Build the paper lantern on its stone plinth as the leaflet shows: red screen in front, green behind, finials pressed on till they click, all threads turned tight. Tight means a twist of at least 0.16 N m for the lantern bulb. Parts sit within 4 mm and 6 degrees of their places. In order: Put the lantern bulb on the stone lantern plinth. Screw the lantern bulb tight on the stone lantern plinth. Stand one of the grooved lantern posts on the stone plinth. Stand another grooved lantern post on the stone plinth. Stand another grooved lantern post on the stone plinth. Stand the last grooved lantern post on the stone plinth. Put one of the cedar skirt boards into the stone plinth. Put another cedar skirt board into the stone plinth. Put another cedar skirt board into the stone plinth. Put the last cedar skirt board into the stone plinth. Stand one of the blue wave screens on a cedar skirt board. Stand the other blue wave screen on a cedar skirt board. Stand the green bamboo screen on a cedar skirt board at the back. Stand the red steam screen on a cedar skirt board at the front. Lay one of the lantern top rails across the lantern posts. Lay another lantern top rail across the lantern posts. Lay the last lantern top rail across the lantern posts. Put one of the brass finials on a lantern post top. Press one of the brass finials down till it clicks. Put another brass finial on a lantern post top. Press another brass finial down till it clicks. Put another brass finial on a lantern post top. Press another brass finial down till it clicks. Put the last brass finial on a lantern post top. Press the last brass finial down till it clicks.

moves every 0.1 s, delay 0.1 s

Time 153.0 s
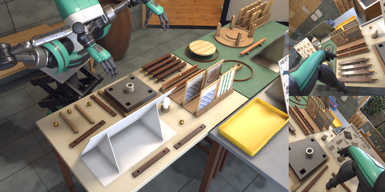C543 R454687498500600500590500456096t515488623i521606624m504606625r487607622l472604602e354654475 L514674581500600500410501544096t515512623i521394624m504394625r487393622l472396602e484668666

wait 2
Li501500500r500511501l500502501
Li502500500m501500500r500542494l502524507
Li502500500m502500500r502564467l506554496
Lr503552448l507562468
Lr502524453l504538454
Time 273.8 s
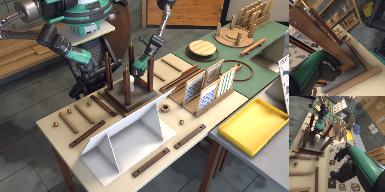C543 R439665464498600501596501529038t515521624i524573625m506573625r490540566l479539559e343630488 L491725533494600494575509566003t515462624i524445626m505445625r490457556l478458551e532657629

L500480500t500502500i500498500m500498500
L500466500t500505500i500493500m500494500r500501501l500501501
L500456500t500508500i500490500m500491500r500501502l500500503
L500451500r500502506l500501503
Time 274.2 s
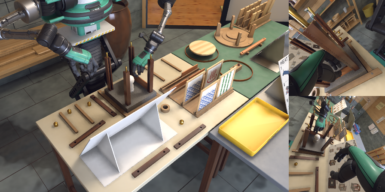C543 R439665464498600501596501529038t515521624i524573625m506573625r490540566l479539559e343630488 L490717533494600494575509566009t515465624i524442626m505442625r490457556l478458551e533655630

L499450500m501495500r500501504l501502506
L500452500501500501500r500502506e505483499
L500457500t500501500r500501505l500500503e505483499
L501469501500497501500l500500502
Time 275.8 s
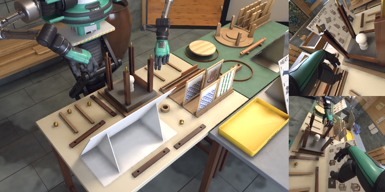C543 R439665464499600501596501529038t515521624i524573625m506573625r490540566l479539559e343630488 L519709535497600496499503600024t515472624i523434626m506434625r490460566l479461559e533646644

L533522486501473499500e501513482
L532518484502473499500
L530515483502473499500
L525510483502475499500
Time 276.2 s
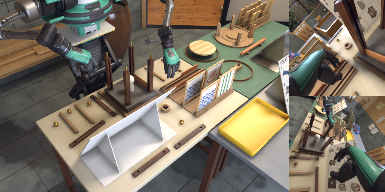C543 R439665464498600501596501529038t515521624i524573625m506573625r490540566l479539559e343631488 L533718530499600498461501592024t515472624i523434626m506434625r490460566l479461559e533652637

L520505484501480499500
L513504489501487499500
L507505494500493499500
L502504497
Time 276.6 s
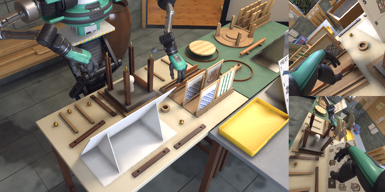C543 R439665464498600501596501529038t515521624i524573625m506573625r490540566l479539559e343631488 L542721524499600500436500577024t515472624i523434626m506434625r490460566l479461560e532657628

hold
hold
hold
L500506500501500501500
L500512501
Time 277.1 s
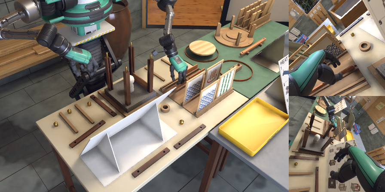C543 R439665464498600501596501529038t515521624i524573625m506573625r490540566l479539559e343631488 L542723523500600499434500575024t515472624i523434626m506434625r490460566l479461560e532658627

L500517501
L500519500
L500519500
L500515500
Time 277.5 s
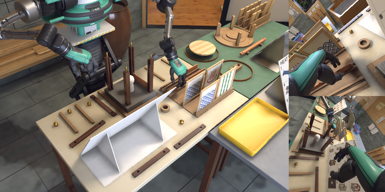C543 R439665464498600501596501529038t515521624i524573625m506573625r490540566l479539559e343631488 L542729524499600500434499575024t515472624i523434626m506434625r490460566l479461560e531660625

L500508500
hold
hold
hold
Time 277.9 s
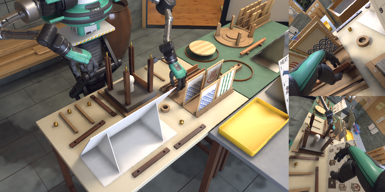C543 R439665464498600501596501529038t515521624i524573625m506573625r490540566l479539559e343631488 L542733523499600500434499575024t515472624i523434626m506434625r490460566l479461560e530662625

Lt500495500i500506500m500504500
hold
Lt500495500i500506500m500504500
Lt500496500i500506500m500504500
Lt500496500i500506500m500504500
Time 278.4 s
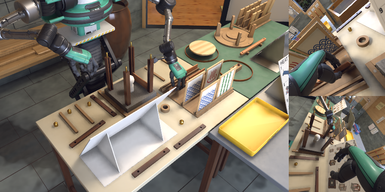C543 R439665464498600501596501529038t515521624i524573625m506573625r490540566l479539559e343631488 L542733523499600500434499575014t515467624i524440626m506438625r490460566l479461560e530662625

Lt500496500i500506500m500504500
Lt500496500i500506499m500505500
Lt500495500i500505499m500505500
Lt500500499i500501499m500505500
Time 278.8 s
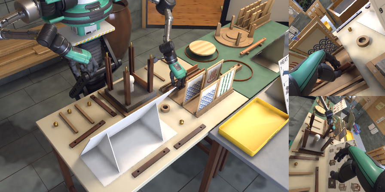C543 R439665464498600501596501529038t515521624i524573625m506573625r490540566l479539559e343631488 L542733523499600500434499575004t515464625i524446626m506443625r490460566l479461560e530662625

Lt500500499m500505500
Lt500494498i499503499m500501499
Lt501487497i498507498m499503498r500500498l500500498
L499500501t502481494i498509497m499505496r500500497
